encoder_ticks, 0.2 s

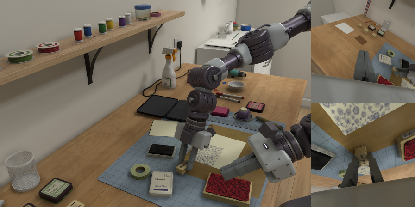R joints 71 -1 -78 22 -54 -12 70, 713 -42 764, 32 20 -93, -54 84 0, 25. L joints 93 45 -123 95 1 -33 -73, 732 223 956, 88 -20 -44, -22 -98 0, 0. Torso joints 718. Camera 973 649 1370, -22 -87 -45, -97 26 -3
2851,2040,1160,2298,1438,1917,2847,25,3101,2559,648,3128,2056,1675,1218,0,718

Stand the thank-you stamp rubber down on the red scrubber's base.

2859,2068,1176,2369,1411,1884,2880,14,3101,2559,648,3128,2056,1674,1218,0,718
